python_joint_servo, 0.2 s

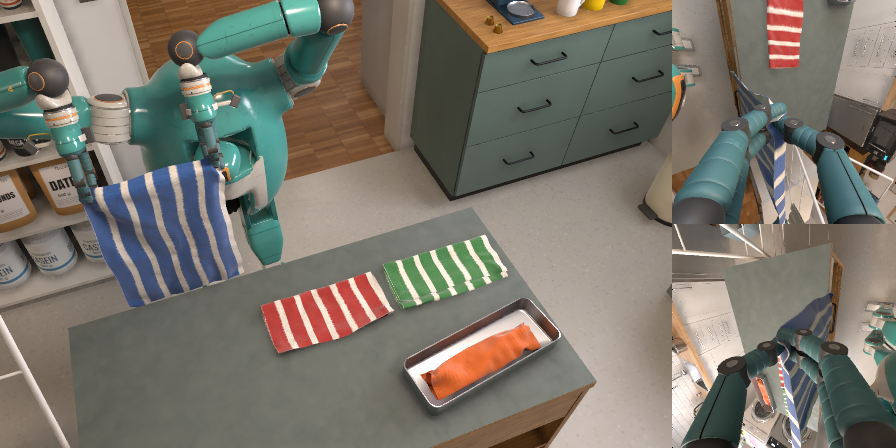R joints 115 106 -55 134 115 -96 -120, 304 -296 1239, 48 -1 -88, -88 2 -48, 0, tips 0 -5 146, 12 2 145, -12 5 147. L joints 150 43 -82 114 -65 83 100, 300 -35 1239, 48 0 -88, 88 -2 48, 0, tips 0 -4 142, 12 -5 149, -12 -6 148. Torso joints 484. Base. Camera 1254 -105 2101, -62 22 -76, 34 94 -1
right.servo_j([2.010, 1.859, -0.953, 2.339, 2.014, -1.681, -2.087])
right.gripper.move(0.000)
right.move_thumb(0.000, -0.005, 0.146)
right.move_index(0.012, 0.002, 0.145)
right.move_middle(-0.012, 0.005, 0.147)
left.servo_j([2.620, 0.752, -1.437, 1.983, -1.130, 1.454, 1.747])
left.gripper.move(0.000)
left.move_thumb(0.000, -0.004, 0.142)
left.move_index(0.012, -0.005, 0.149)
left.move_middle(-0.012, -0.006, 0.148)
torso.move(0.484)
base.move(0.000, 0.000, 0.000)

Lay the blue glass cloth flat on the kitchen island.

right.servo_j([1.984, 1.821, -0.968, 2.301, 1.977, -1.680, -2.101])
right.move_thumb(0.000, 0.022, 0.128)
right.move_index(0.012, -0.016, 0.135)
right.move_middle(-0.012, -0.018, 0.135)
left.servo_j([2.591, 0.753, -1.450, 1.955, -1.150, 1.452, 1.711])
left.move_thumb(0.000, -0.022, 0.130)
left.move_index(0.012, 0.020, 0.134)
left.move_middle(-0.012, 0.015, 0.136)
